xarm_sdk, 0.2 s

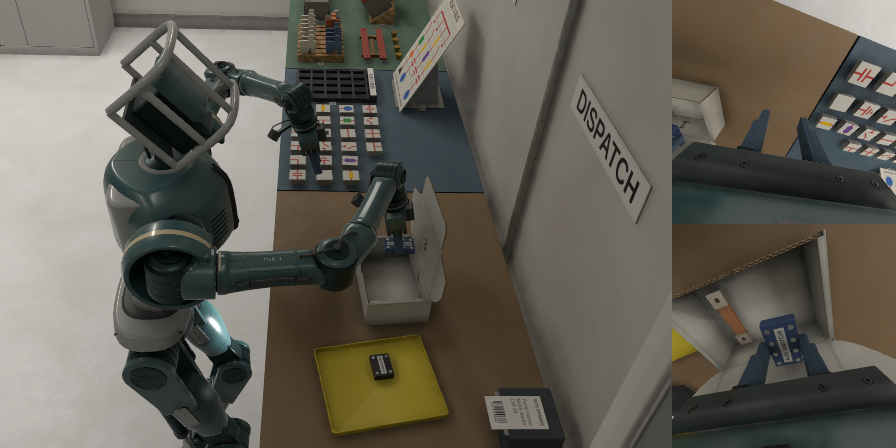R 548 51 1022, 20 -2 -98, 9 100 0, 41. L 366 310 1077, 25 0 -97, 0 100 0, 40. Base. Camera 241 -1133 2125, 10 75 -66, 99 -10 3
right.set_servo_cartesian([547.9, 51.3, 1022.3, 179.9, 11.4, 175.0])
right.set_gripper_position(318)
left.set_servo_cartesian([365.7, 309.6, 1076.7, -179.7, 14.6, 179.9])
left.set_gripper_position(306)
base.move(0.0, 0.0, 0.0)

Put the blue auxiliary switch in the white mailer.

right.set_servo_cartesian([553.8, 71.0, 1011.3, 179.9, 11.9, 180.5])
right.set_gripper_position(268)
left.set_servo_cartesian([365.9, 309.4, 1076.6, -179.7, 14.6, 179.9])
base.move(-0.1, 0.1, 0.0)
